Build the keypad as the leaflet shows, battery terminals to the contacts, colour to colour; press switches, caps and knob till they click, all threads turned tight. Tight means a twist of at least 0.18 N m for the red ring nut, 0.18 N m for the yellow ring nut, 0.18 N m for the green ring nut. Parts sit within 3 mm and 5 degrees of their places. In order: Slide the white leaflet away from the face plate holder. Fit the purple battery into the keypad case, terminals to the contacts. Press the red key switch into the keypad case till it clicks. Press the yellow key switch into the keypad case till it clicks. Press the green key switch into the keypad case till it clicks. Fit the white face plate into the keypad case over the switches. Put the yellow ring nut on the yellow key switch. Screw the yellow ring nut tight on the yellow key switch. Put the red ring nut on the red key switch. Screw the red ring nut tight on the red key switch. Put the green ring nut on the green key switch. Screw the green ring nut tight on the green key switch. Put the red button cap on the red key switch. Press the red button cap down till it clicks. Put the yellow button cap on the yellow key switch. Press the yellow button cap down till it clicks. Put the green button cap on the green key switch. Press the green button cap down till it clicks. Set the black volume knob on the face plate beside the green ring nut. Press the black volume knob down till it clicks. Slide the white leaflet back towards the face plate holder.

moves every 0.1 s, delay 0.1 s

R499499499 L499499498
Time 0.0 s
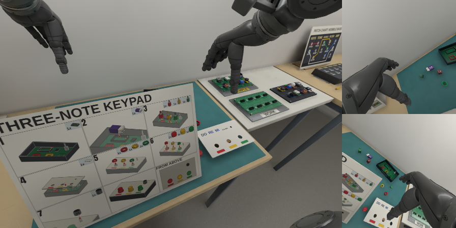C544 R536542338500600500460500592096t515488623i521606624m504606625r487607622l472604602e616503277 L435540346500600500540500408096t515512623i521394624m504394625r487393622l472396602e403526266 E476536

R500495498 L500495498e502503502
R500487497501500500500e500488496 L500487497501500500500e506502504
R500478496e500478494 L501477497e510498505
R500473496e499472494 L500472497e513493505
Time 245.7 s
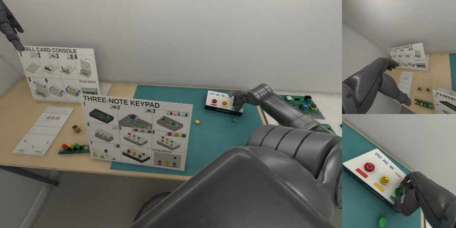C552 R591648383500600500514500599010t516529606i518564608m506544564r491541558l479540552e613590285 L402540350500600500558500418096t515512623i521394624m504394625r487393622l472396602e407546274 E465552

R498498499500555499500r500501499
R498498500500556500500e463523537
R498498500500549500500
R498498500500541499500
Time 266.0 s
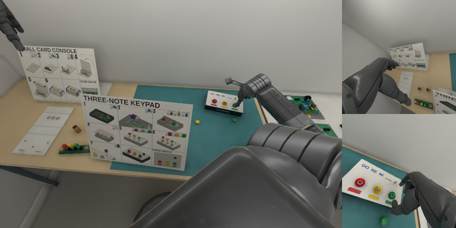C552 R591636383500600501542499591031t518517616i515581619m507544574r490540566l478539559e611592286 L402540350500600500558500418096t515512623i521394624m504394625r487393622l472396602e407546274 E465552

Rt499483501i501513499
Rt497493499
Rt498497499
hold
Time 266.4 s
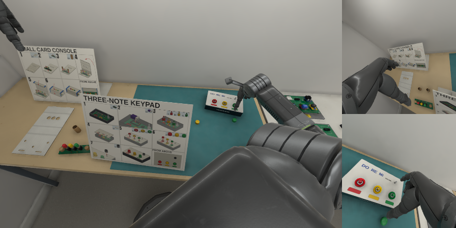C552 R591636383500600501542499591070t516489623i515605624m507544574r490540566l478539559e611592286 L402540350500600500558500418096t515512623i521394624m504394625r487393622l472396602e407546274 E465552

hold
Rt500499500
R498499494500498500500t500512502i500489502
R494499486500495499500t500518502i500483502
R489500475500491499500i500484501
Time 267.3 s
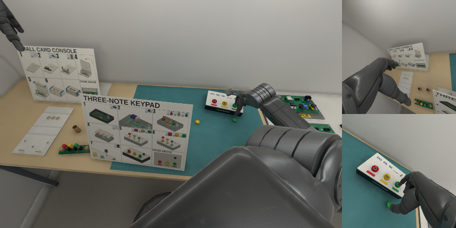C552 R585637368500600501524499597040t515509625i515583626m507544574r490540566l478539559e613592273 L402541350500600500558500418096t515512623i521394624m504394625r487393622l472396602e407546274 E465552

R479502454499483500500t500502500i500497500m500500501r500500501l501500500e494501454
R479502454499483500500t500501500i500497500m500500501r500500501e486507452
R479502454500483501500t499494501i499506501e478511450
R480502455500483501500t500498500e473512450
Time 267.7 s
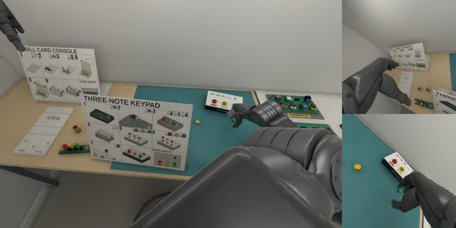C552 R576638349501600501500499600026t515518624i516575625m507543574r490540566l479539559e611593254 L402541351500600500558500418096t515512623i521394624m504394625r487393622l472396602e407546274 E465552

R480501454500483500500e469508451
R480502454499483499500e472500453
R479504455499483500500e480488457
R481508460500484500500
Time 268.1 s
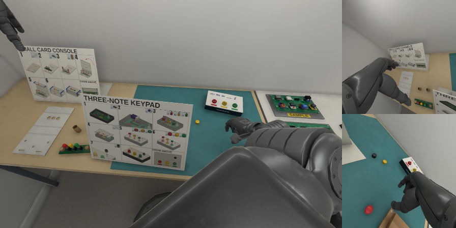C552 R568639330500600501476499597030t515516624i515578626m507544574r490540566l479539559e599596233 L402540351500600500558500418096t515512623i521394624m504394625r487393622l472396602e407546275 E465552

R486511469500487500500
R491513480499491500500
R495513490499494500500
R497510496500496500500
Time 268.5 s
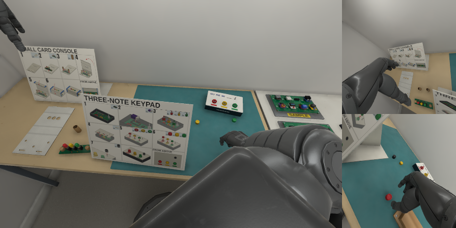C552 R562643317500600501458499591030t515516624i515578626m507544574r490540566l479539559e596588222 L402541351500600500558500418096t515512623i521394624m504394625r487393622l472396602e408546275 E465552

hold
hold
hold
hold
R499499500
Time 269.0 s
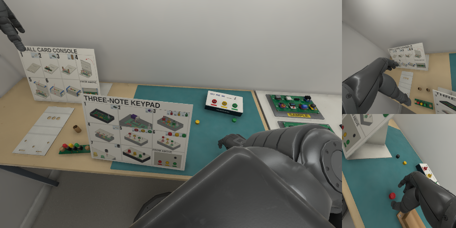C552 R562646316500600501455499589030t515516624i515578626m507544574r490540566l479539559e596587221 L402541351500600500558500418096t515512623i521394624m504394625r487393622l472396602e408546275 E465552

R498499501
hold
hold
hold
R500506499t500506500i500494500
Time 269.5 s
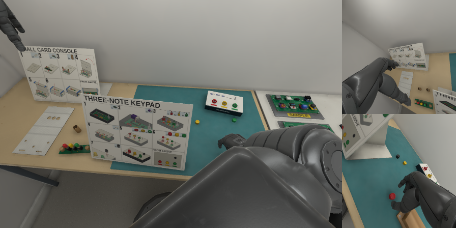C552 R562646316500600501455499589030t515516624i515578626m507544574r490540566l479539559e596588221 L402541351500600500558500418096t515512623i521394624m504394625r487393622l472396602e408546275 E465552

R501513499
R501515499i500494500
R499513500t500504500i500493500
R499510500t500504500i500493500
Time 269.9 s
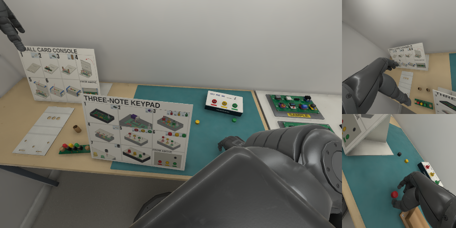C552 R562651316500600501455499589021t515522624i515571626m507544574r490540566l479539559e596589221 L402541351500600500558500418096t515512623i521394624m504394625r487393622l472396602e408546275 E465552

R499506500t500504500i500493500
Rt500504500i501493500
Rt500505500i501493500
R500500499499500500500t500505500i501492499
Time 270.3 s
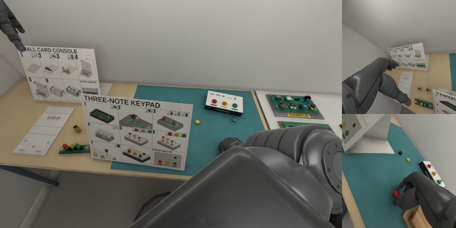C552 R562654316500600501455499589013t515526625i515564626m507544574r490540566l479539559e595590222 L402541351500600500558500418096t515512623i521394624m504394625r487393622l472396602e408546275 E465552

Rt500505500i501491499
Rt500503499i501493498
Rt500508497i501489496m500500498r500500498l500500498
Rt501514496i502485495m500500497r500500497
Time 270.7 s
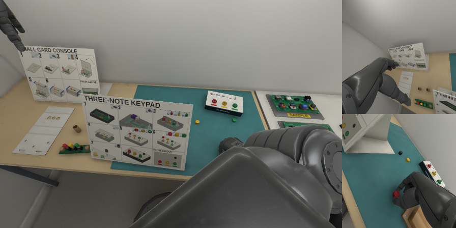C552 R562653316500600501455499589010t515528625i516561627m507544574r490540566l479539559e595589222 L402541351500600500558500418096t515512623i521394624m504394625r487393622l472396602e408546275 E465552

R499500500t501515496m500500497l500500497
R499499500m500500497r500500497
R499494500m500500497r500500497l501501498
R499488503t502514496m500500497r500500497l501501498
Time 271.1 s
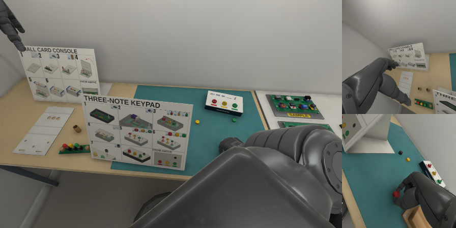C552 R562653316500600500455500589009t515528624i516559626m507544570r490540562l479539556e595590222 L402541351500600500558500418096t515512623i521394624m504394625r487393622l472396602e408546275 E465552

R499483514
R499483526m500500497r500500497l500500498
R500484538e506526535
R501486546m500500497r500501497l500500498e501534544
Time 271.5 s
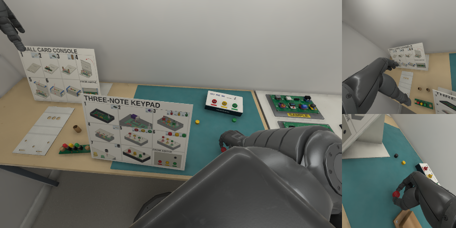C552 R562648321500600500455500589009t515528624i515560626m507544568r490540560l479540554e598591227 L402541351500600500558500418096t515512623i521394624m504394625r487393622l472396602e408546275 E465552

R500487549e504529550
R500487549m500500497l500501498
R500487549m500501498r499501499
R500487549
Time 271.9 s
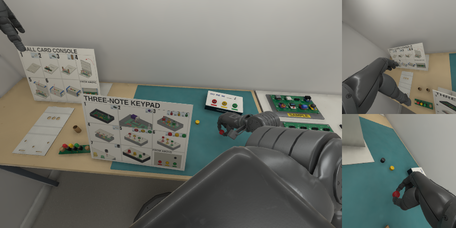C552 R563643341500600500455500589009t515528624i515560626m507544565r491541557l479541552e601603247 L402541351499600500558500418096t515512623i521394624m504394625r487393622l472396602e408546275 E465552

R500488549
R500488549m500500499r500501499
R500488548
R500487548
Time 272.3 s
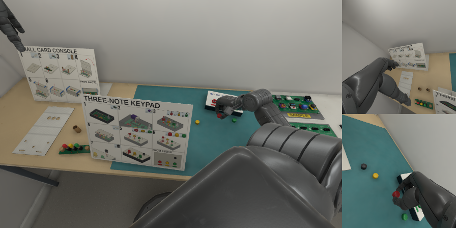C552 R563638364500600500455500589009t515529624i515560626m507545563r490542556l478541551e604604270 L402541351500600500558500418096t515512623i521394624m504394625r487393622l472396602e407546274 E465552

R500488548
R501491547
R501497540
R500502530
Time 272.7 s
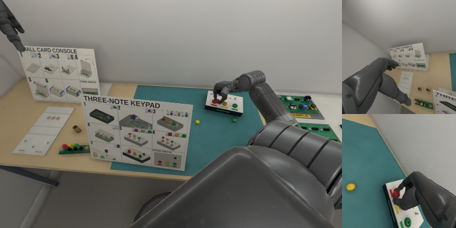C552 R564634385500600500455500589009t515529624i515560626m507545563r490543556l478541551e603601291 L402541350500600500558500418096t515512623i521394624m504394625r487393622l472396602e407546274 E465552

R499507517
R499509508
R500506501
hold
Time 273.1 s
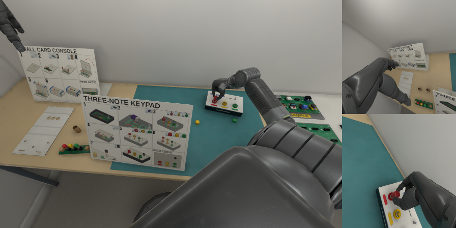C552 R564637392500600500455500589009t515529624i515560626m507545563r490543556l478541551e601600298 L402541350500600500558500418096t515512623i521394624m504394625r487393622l472396602e407546274 E465552

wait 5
R500498498
hold
hold
hold
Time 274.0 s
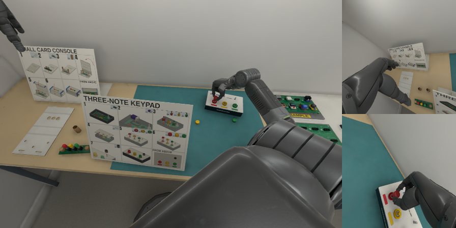C552 R564637391500600500455500589009t515529624i515560626m507545563r490543556l478541551e601600298 L402541350500600500558500418096t515512623i521394624m504394625r487393622l472396602e407546274 E465552

R500500498
R499502498
R499503498
R499503499
R500503499
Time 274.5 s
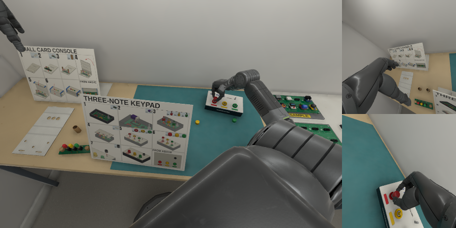C552 R564639391500600500455500589009t515529624i515560626m507545563r490543556l478541551e601600298 L402541350500600500558500418096t515512623i521394624m504394625r487393622l472396602e407546274 E465552

R500503499
R499503499
R499503499
hold
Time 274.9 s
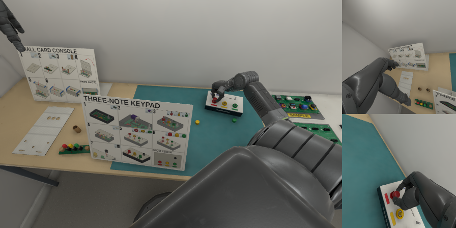C552 R564641391500600500455500589009t515528624i515560626m507545563r490543556l478541551e600601297 L402541350500600500558500418096t515512623i521394624m504394625r487393622l472396602e407546274 E465552

R500500498
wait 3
Rt501507499i501493498
Rt500499500i500499500
Ri500501500
Rt500499500i500502500
Rt500498500i500502500
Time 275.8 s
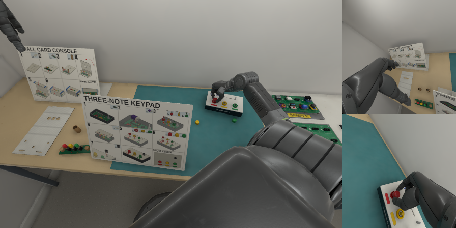C552 R564641391500600500455500589011t515527624i515561626m507545563r490543556l478541551e600601297 L402541350500600500558500418096t515512623i521394624m504394625r487393622l472396602e407546274 E465552

Rt500497500i499503500
Rt500496500i499507499m500499504r500500503l500500502
Rt500498500i500505499r500499504l500499503
Rt500501500m499499508r500497504l500498506
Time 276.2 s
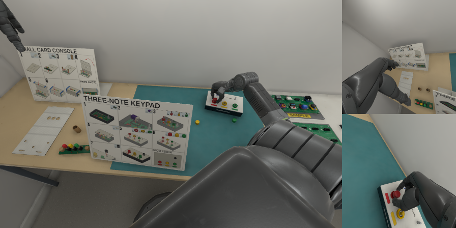C552 R564641391500600500455500589015t515525624i515564626m507545563r490543556l478541551e600601297 L402541350500600500558500418096t515512623i521394624m504394625r487393622l472396602e407546274 E465552

Rt500503500r500498505
R499495499r500500504l500500503
R499490499i500499500m500500502r500500504l501500502
R500486499m500500502r500500502
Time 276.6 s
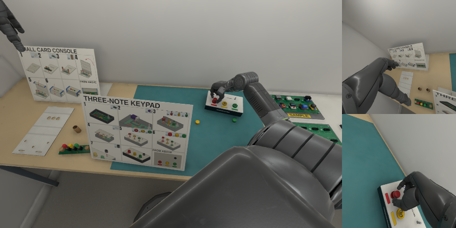C552 R564641391500600500455500589015t515526624i515568625m506543571r490540563l478539557e600601297 L402541350500600500558500418096t515512623i521394624m504394625r487393622l472396602e407546274 E465552

R500485499m500500502r500500502l500500501
R500488499m500500502l500500501
hold
hold
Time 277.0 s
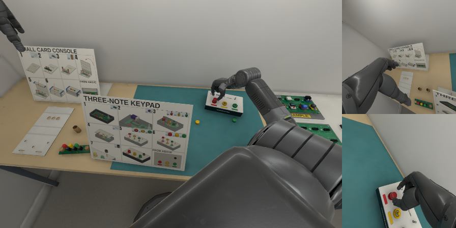C552 R564636391500600500455500589015t515526624i515568626m506543573r490540565l478539559e601600298 L402541350500600500558500418096t515512623i521394624m504394625r487393622l472396602e407546274 E465552

Rm500501501
hold
Rt500505500i500495500
R501499498
R501500498t500505500i500495500
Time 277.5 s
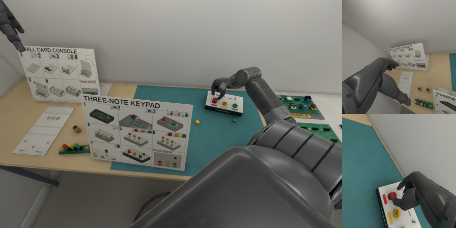C552 R564636391500600500455500589013t515527624i515567626m506544574r490540566l478539559e602599298 L402541350500600500558500418096t515512623i521394624m504394625r487393622l472396602e407546274 E465552

Rt500504500i500494500
R500500498t500504500i500494500
R500500499t500504500i501494500
R499500499t500505500i501494500
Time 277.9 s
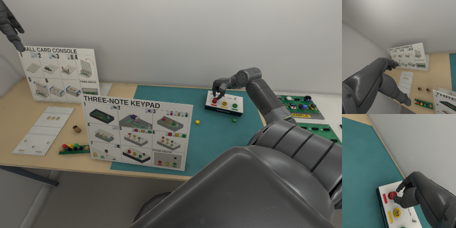C552 R564636391500600500455500589003t515534624i516558626m506544574r490540566l478539559e602600298 L402541350500600500558500418096t515512623i521394624m504394625r487393622l472396602e407546274 E465552

R499500499t500505500i501494500
R499501499t500505500i501495500
R500502499t499505500i500496499
R500503499t500502499
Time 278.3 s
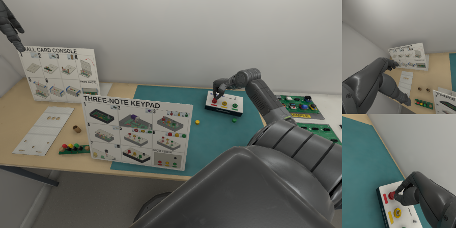C552 R564637391500600500455500589000t515539625i517552626m506544574r490540566l478539559e601600298 L402541350500600500558500418096t515512623i521394624m504394625r487393622l472396602e407546274 E465552

R500504498t501510496i502489496m500500499r500500499
R500505498t501508497i502490497m500500497r500500497l501500497
R500508498
R500510498m500500497
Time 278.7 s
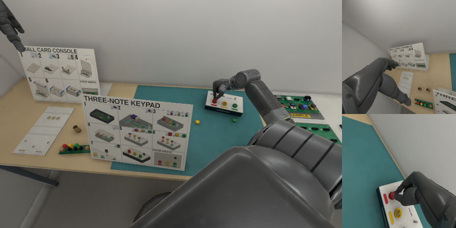C552 R564638391500600501455499589000t515539624i518550625m506544572r490540564l479539558e601600298 L402541351500600500558500418096t515512623i521394624m504394625r487393622l472396602e407546274 E465552

R500512498
R500514499
R501516499
R500518498
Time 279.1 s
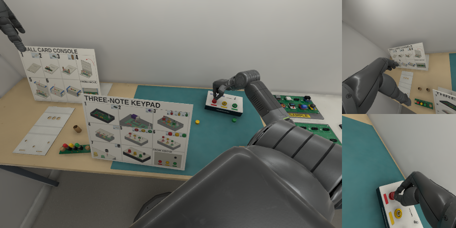C552 R564638392500600502455498589000t515538625i518548625m506544570r490540563l479539556e601601299 L402541351500600500558500418096t515512623i521394624m504394625r487393622l472396602e408546275 E465552

R500521498
R500501502500500500500
hold
hold
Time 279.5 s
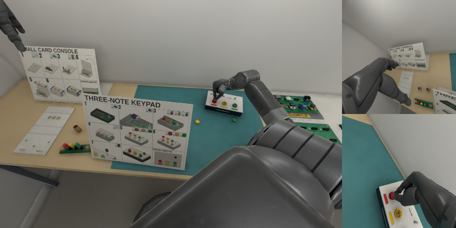C552 R564638392500600502455498589000t515538625i518548625m506544570r490540563l479539556e601600299 L402541351500600500558500418096t515512623i521394624m504394625r487393622l472396602e408546275 E465552

R499502500500500500500
hold
hold
hold
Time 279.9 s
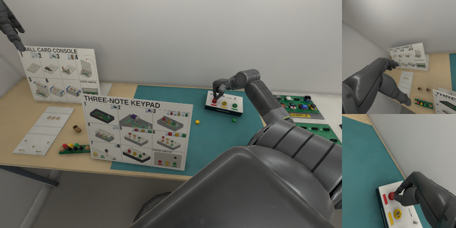C552 R564638392500600501455499589000t515537625i518548625m506544570r490540563l479539556e601600298 L402541351500600500558500418096t515512623i521394624m504394625r487393622l472396602e408546275 E465552

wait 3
Rt501510497i501496498 L499500500
hold
R498500499t500509497i500497498
R495496495500497500500t500499499i499507502m500500502r500500501l500500501
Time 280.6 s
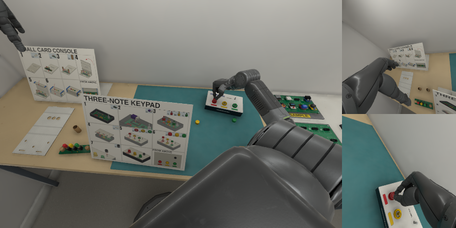C552 R564638392500600501455499589000t515537625i518548624m506544570r490540563l479539556e601600298 L402541351500600500558500418096t515512623i521394624m504394625r487393622l472396602e407546275 E465552

R489493488500493500500t500485500i497521502m500500503r500500502l500500502
R479495477501488500500t501477500i498528501m500500504
R471500467501484500500i498522499r500500502l500500502
R468505462500482500500
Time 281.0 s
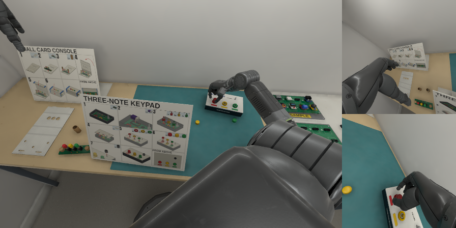C552 R559637387500600502446499584015t515526625i516566627m506544573r490540564l479539558e602600295 L402541350500600500558500418096t515512623i521394624m504394625r487393622l472396602e407546274 E465552

R468507463500482500500
R468510464500482500500t500499500
R470511466500483500500
R476512472500485500500t500501500i500499500
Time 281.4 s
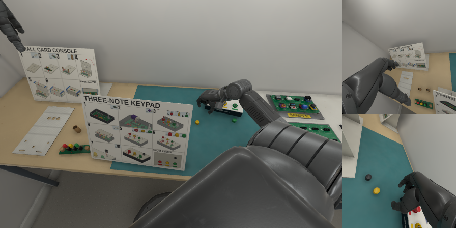C552 R544641370500600502424498565031t515515624i515578625m506544574r490540566l479539559e603601290 L402541351500600500558500418096t515512623i521394624m504394625r487393622l472396602e407546274 E465552

R483512480500488500500
R489512488499492500500
R494509494499495500500
R498504498
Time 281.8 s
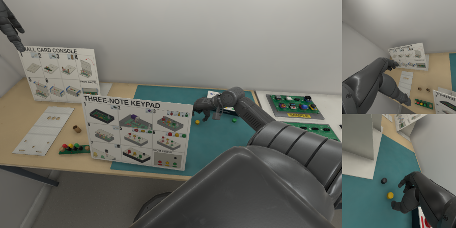C552 R538646363500600501415499553029t515516624i515577625m506544574r490540566l479539559e603602288 L402541351500600500558500418096t515512623i521394624m504394625r487393622l472396602e407546274 E465552

hold
R500499499
hold
R500501498t500504500i500496500
R500506496t500505500i500495500
R501511495i500495500
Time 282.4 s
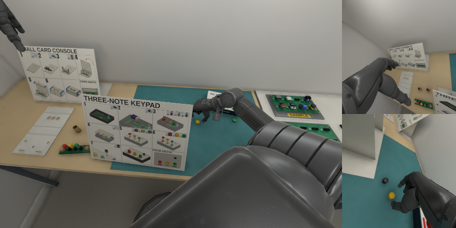C552 R538647363500600501415499552028t515517624i515576625m506544574r490540566l479539559e603602288 L402541351500600500558500418096t515512623i521394624m504394625r487393622l472396602e407546274 E465552

R501513496t500504500i500495500
R500512498t500503500i500495500
R499508499t500503500i500495500
R499504499t500504500i500495500
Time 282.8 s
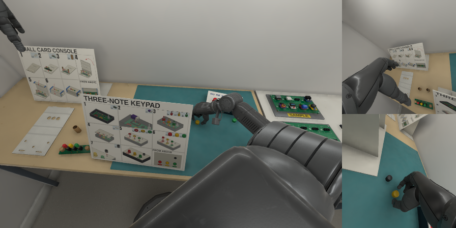C552 R538653361500600501415499552020t515522624i515570625m506544574r490540566l479539559e602604286 L402541351500600500558500418096t515512623i521394624m504394625r487393622l472396602e407546274 E465552

Ri500495500
Rt500504500i500495500
Rt500504500i500495500
Rt499505500i500495500
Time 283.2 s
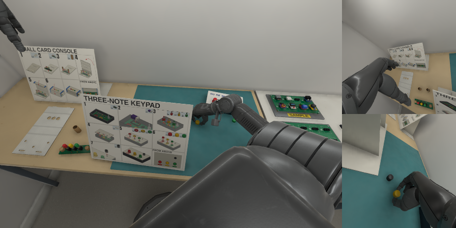C552 R538654361500600501415499552014t515525624i515564626m506544574r490540566l479539559e602604286 L402541351500600500558500418096t515512623i521394624m504394625r487393622l472396602e407546274 E465552

Rt500505500i501494500
Rt500501500i500498500
Rt501505499i501493498m500500499
Rt501510497i502489496m500500497r500500497l500500497
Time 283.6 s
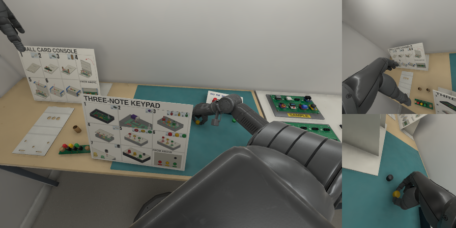C552 R538654361500600501415499552010t515528625i515562626m506544574r490540566l479539559e602604286 L402541351500600500558500418096t515512623i521394624m504394625r487393622l472396602e407546274 E465552

R500498499t501513496i502486495l501500497
R500492500t501513496i502488496m500500497r500500497
R503485502500501500500t501515496i502487496m500500497r500500497l501501498
R513480508500503500500m500500497l500500498
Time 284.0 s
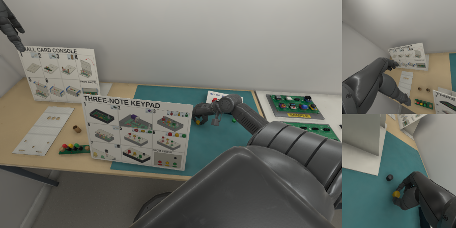C552 R538653361500600501415499552009t515529624i516560625m506544571r490540563l479539556e602604286 L402541351500600500558500418096t515512623i521394624m504394625r487393622l472396602e407546274 E465552

R524479514500505500500m500500497r500500497l500500498
R533479521500506500500m500500497r500500497l500500498
R539480524500507500500e506491505
R542481526500508500500m500500497r499501498l500501498
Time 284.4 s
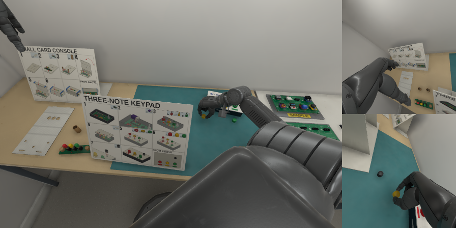C552 R547645367500600501418499557008t515529624i516560626m506544568r491540559l479540554e606599288 L402541351500600500558500418096t515512623i521394624m504394625r487393622l472396602e407546274 E465552

R542481527500508500500
R542481527500508500500m500500497r500501498
R540484525500507500500
R533491521500506499500t502514496m500501498r500501499l500501499
